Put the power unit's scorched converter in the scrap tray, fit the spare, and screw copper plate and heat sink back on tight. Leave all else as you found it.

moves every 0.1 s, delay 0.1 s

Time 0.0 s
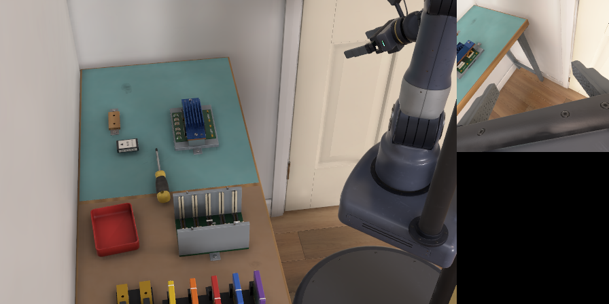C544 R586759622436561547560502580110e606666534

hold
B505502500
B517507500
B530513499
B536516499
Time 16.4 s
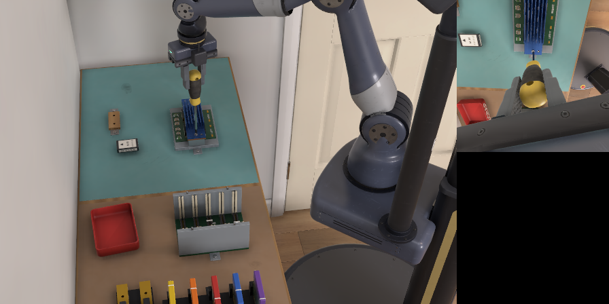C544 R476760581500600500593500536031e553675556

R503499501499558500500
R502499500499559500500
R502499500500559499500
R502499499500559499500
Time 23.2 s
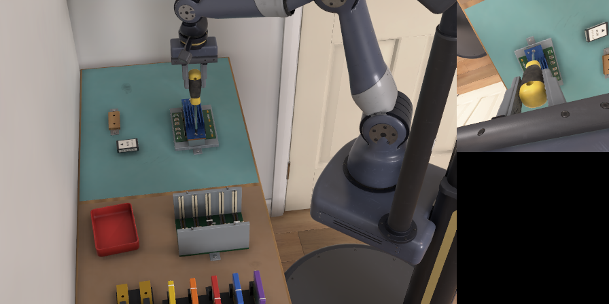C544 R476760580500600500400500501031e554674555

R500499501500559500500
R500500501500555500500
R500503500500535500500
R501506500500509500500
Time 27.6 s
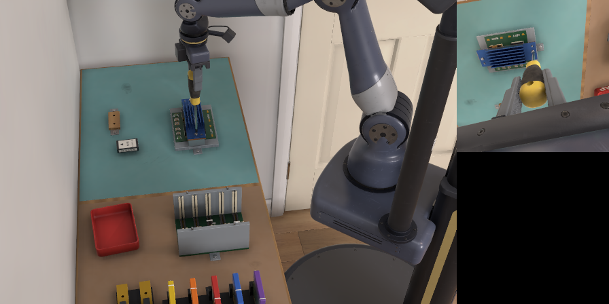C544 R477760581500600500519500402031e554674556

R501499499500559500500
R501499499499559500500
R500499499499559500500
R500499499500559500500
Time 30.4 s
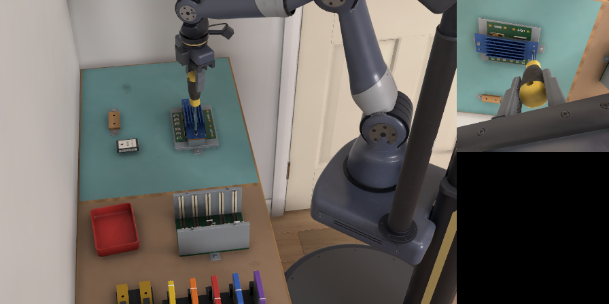C544 R477761581500600500564500423031e554674556

R500502501500440500500
R500502501501439500500
R500502500501439500500
R499502500501439500500
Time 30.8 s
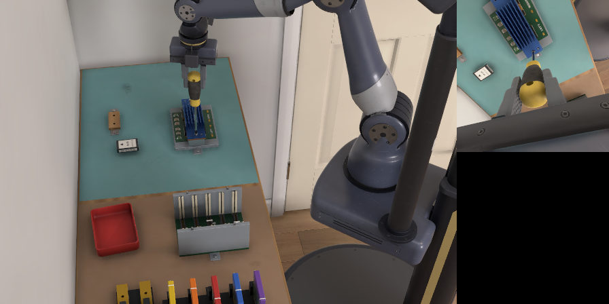C544 R476761581499600500600501502031e553674556

R499502500501440500500
R500502500501444500500
R501502500500464500500
R501502500500486500500
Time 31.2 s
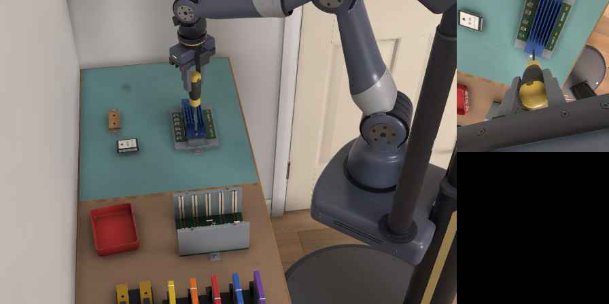C544 R476761581500600500567500574031e553675556

hold
hold
R501498501500502500500
R501494501500509500500
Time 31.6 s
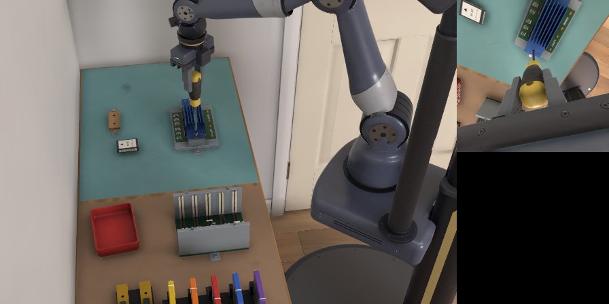C544 R476761581500600500563500577031e553675556

R502494501500528500500
R502497501500547500500
R502499501499557500500
R502499501499560500500
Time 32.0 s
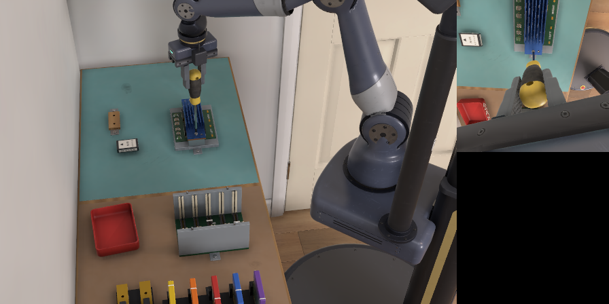C544 R476760581500600500593500537031e553674556

R503499501500559499500
R503499500500559499500
R502500499499559500500
R502499499499560500500
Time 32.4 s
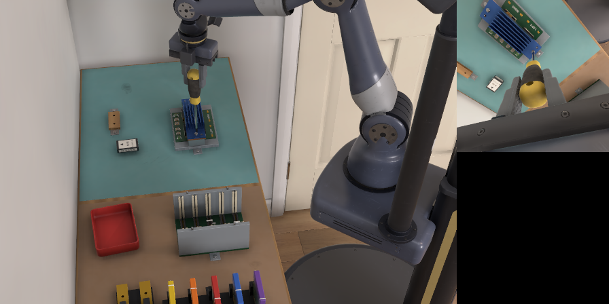C544 R476760581500600500587500451031e554674556

R503499500500558500500
R502499499500558500500
R502499499499559500500
R501499499499559500500
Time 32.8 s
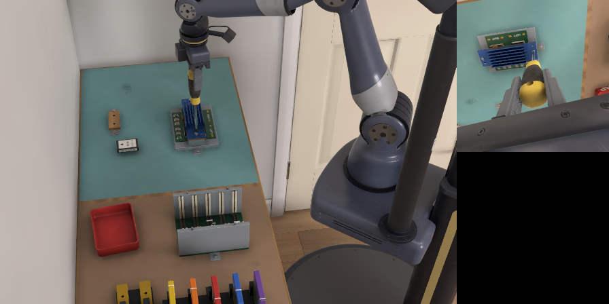C544 R477760581500600500518500402031e554674556

R501499499499558500500
R501499498500559500500
R500499499500560500500
R500500499499558500500
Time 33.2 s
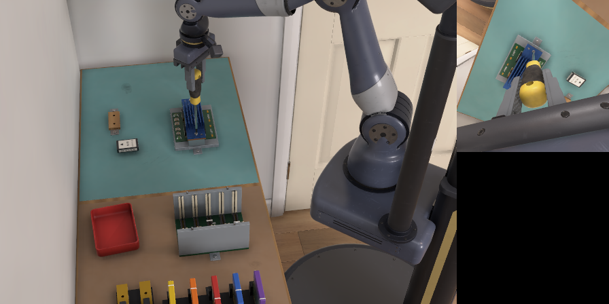C544 R477760580500600500436500423031e555674555

R500500499499559500500
R500499500499559500500
R499499500500560500500
R499499500500559500500
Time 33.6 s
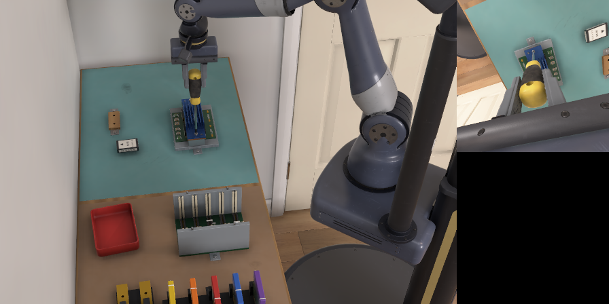C544 R476760580500600500400500501031e554674555

R500499500500559500500
R500500501499555500500
R500503501499534500500
R501506500500509500500
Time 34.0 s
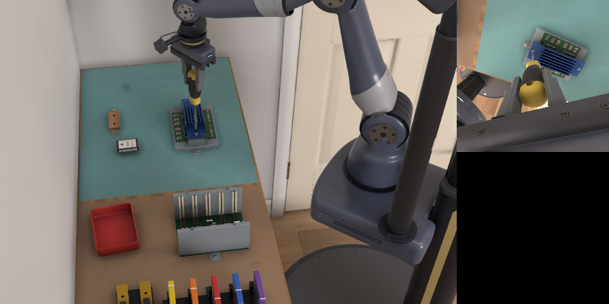C544 R476760580500600500432500573031e554674555

R502505500501477500500
R502503500500453500500
R502502500500442500500
R502502500500441500500
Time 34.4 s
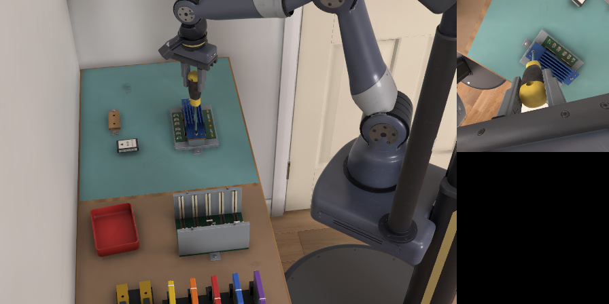C544 R476761580500600500408500540031e553674556

R503502500500439500500
R503502501500439500500
R502502501500439500500
R502502501500439500500
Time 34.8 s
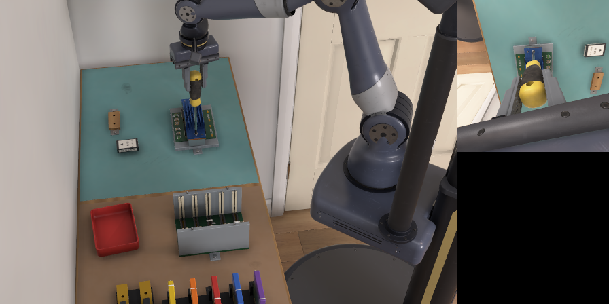C544 R477761580500600500411500454031e554674555

R502502501500439500500
R502502501500440500500
R501502501500441500500
R501502502500439500500
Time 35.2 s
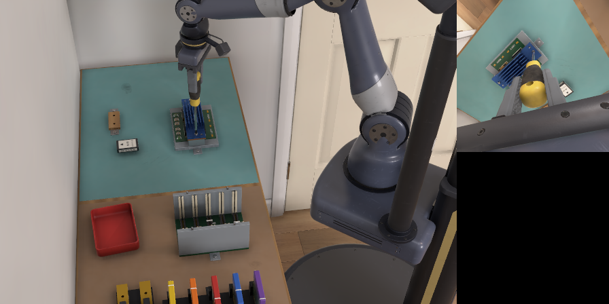C544 R477761580500600500480500402031e554674556

R501502502500439500500
R501502501500440500500
R500502501501439500500
R500502501501439500500
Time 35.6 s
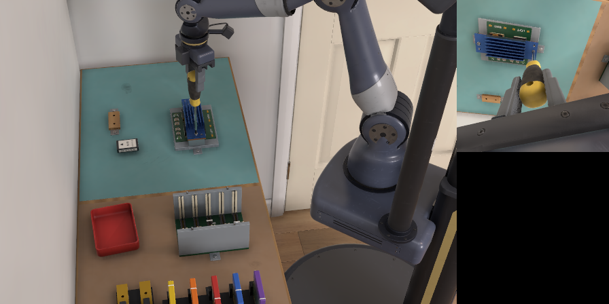C544 R477761581499600500564500423031e554674556

R500502501501440500500
R499502501501441500500
R499502500501440500500
R500502500501439500500
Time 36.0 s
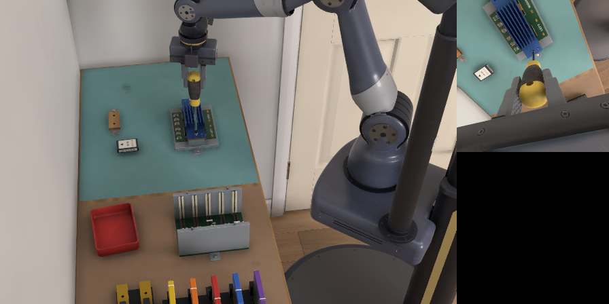C544 R476761581500600500600500501031e553674556

R500502500501439500500
R500502500500444500500
R500502500500464500500
R501502500500486500500
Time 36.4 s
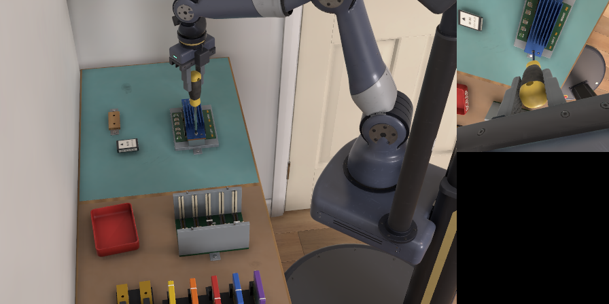C544 R476761581500600500567500574031e553675556

hold
hold
R501498500500501500500
R501495500500502500500
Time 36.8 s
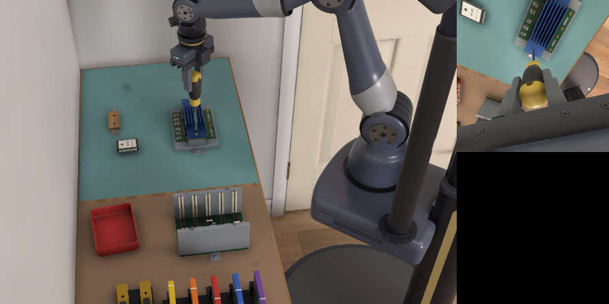C544 R476761581500600500563500578031e553675556

R501494500500503500500
R502496501500508500500
R502498501500527500500
R502499501500547500500
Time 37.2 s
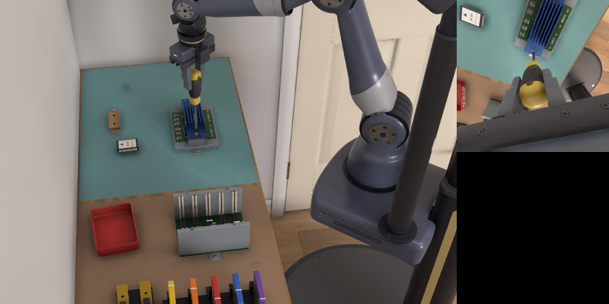C544 R476760581500600500572500570031e553674556

R502500501500557500500
R502500501500559500500
R502499501499559500500
R503499500499558500500
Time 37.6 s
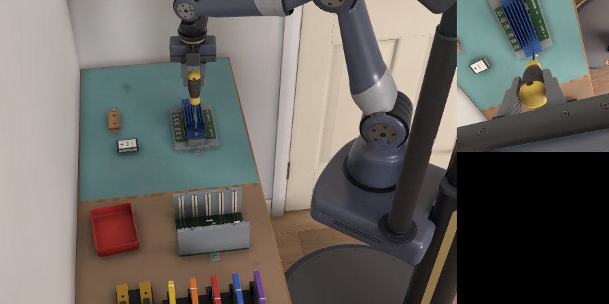C544 R476760581500600500600500493031e554674556

R503499500499558499500
R502499499500558499500
R502499499500559500500
R502499499500560500500
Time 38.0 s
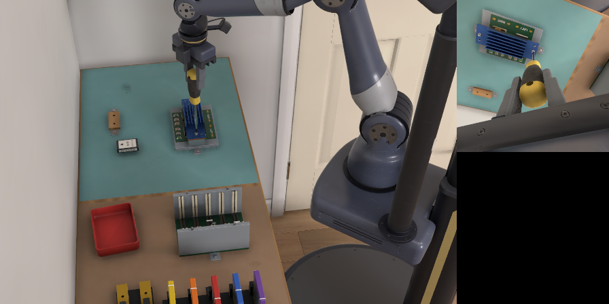C544 R477760581501600500559500419031e554674556

R502499499499559500500
R501500499499558500500
R501500499500559500500
R501499499500558500500
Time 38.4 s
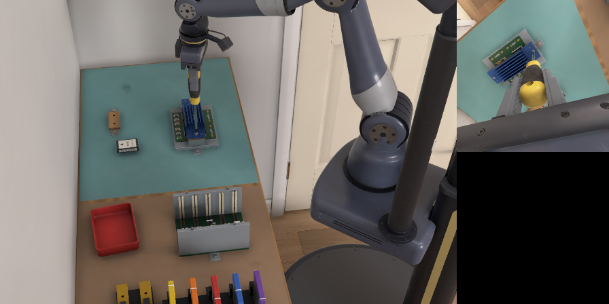C544 R477760580500600500474500403031e554674556

R501499499499559500500
R500499499499559500500
R499499499500558500500
R499499499500559500500
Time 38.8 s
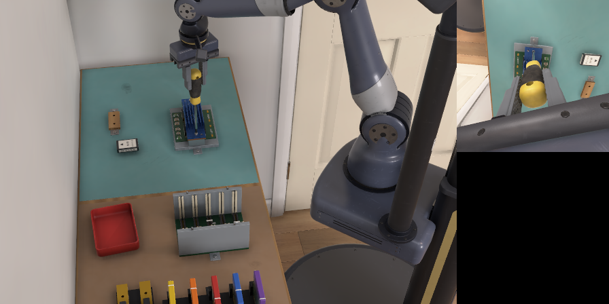C544 R477760580500600500409500458031e554674555

R500499500500559500500
R500499500499559500500
R500499500499559500500
R500500501500556500500
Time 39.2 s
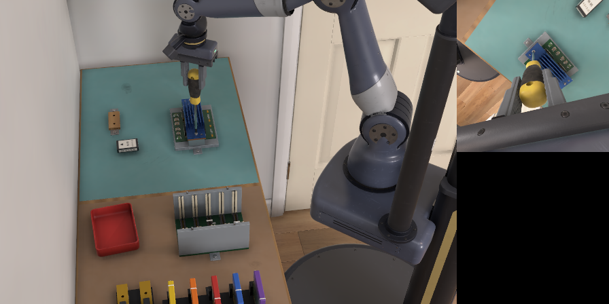C544 R476760580500600500410500544031e554674555

R500503501500534500500
R501506500500508500500
R502505500500477500500
R502503500500453500500
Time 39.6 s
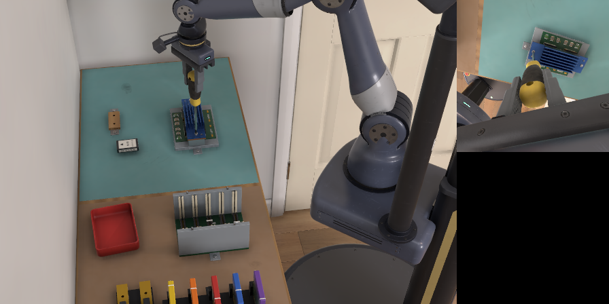C544 R476761580500600500430500572031e553674556

R502502500500443500500
R503502500500441500500
R503502500500440501500
R502502501500439500500
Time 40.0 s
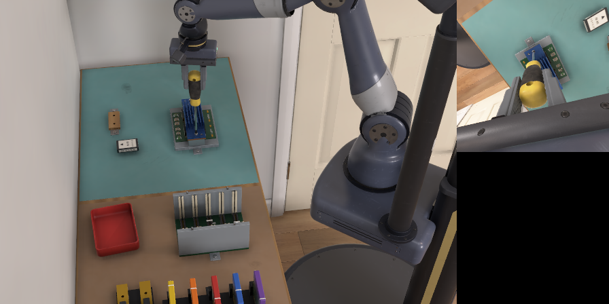C544 R476761580500600500400500496031e554674555

R502502501500440500500
R502502501500440500500
R502502501500439500500
R501502501500440500500
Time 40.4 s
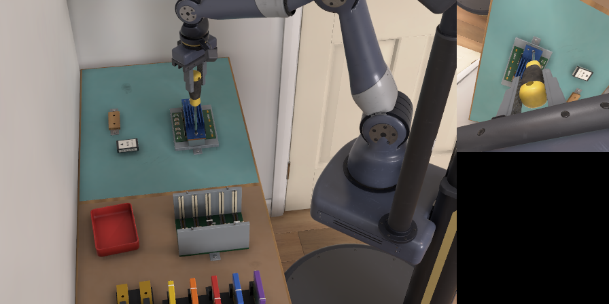C544 R477761580500600500440500420031e554674555

R501502501500440500500
R501502501500439500500
R501502502500439500500
R500502502500440500500
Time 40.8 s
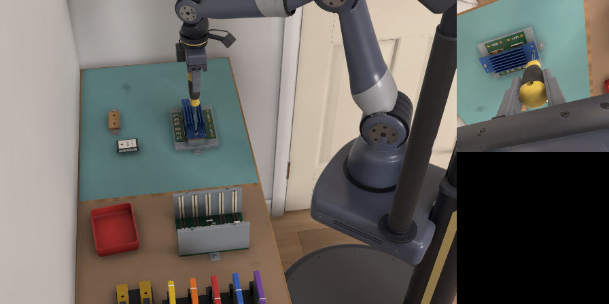C544 R477761581500600500525500403031e554674556

R500502501500439500500
R500502501501440500500
R500502500501440500500
R499502500500439500500
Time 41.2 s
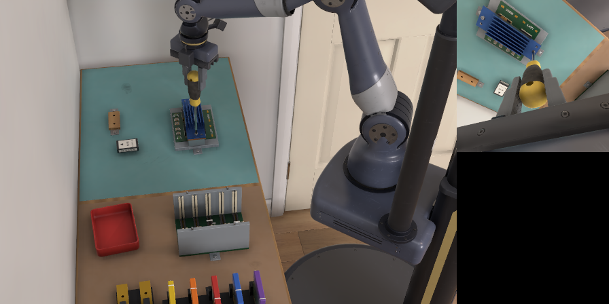C544 R476761581500600500591500458031e554674556

R499502500500439500500
R500502500500440500500
R500502500501440500500
R500501499501443500500
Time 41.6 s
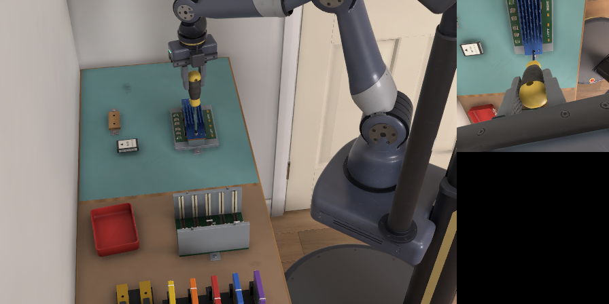C544 R476761581500600500589500545031e553675556

R501501500500465500500
R501501501500487500500
R501501501500497500500
hold
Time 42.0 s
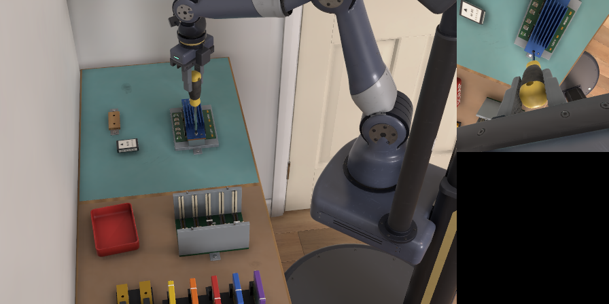C544 R476761581500600500563500577031e553675556

hold
R502497500
R502493500500502500500
R501488500500513500500
R501486501500526500500
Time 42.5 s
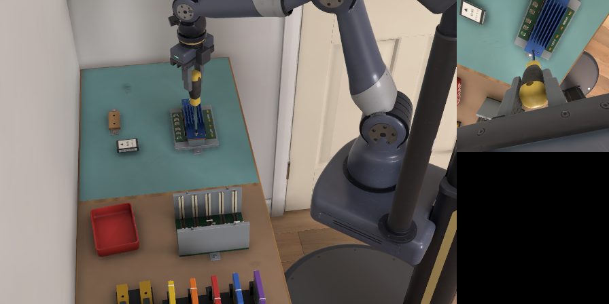C544 R476760581500600500564500577031e553674556

R501484503500541500500
R501484506500553500500
R500487510500557500500
R499491513499558500500
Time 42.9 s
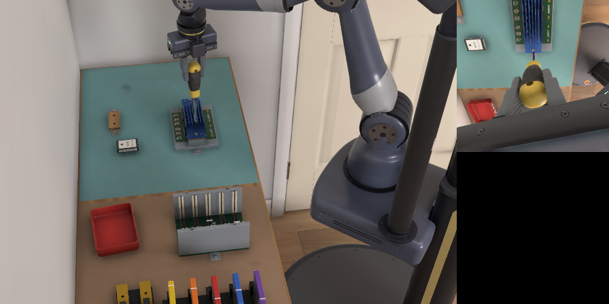C544 R476754582500600500596500529031e554674556

R498495516499558500500
R499498518500558500500
R499499519500558500500
R499500519500558500500
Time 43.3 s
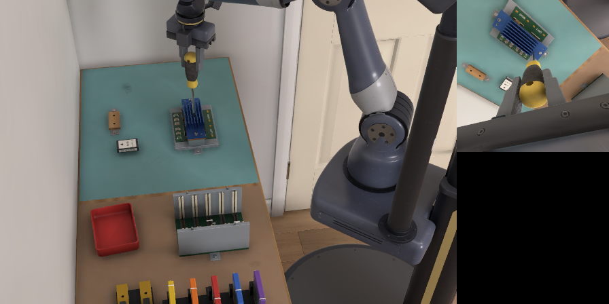C544 R475751589500600500584500446031e553675558

R498500520499558500500
R498499519499559500500
R499499519500558500500
R499500519500558500500
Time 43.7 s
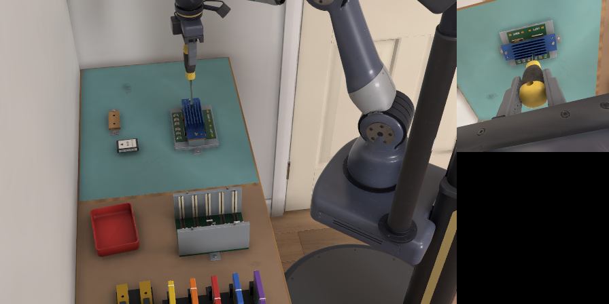C544 R474751597500600500512500401031e550677562

R499500519500557500500
R499500519499558500500
R499499519499558500500
R499499519500559500500
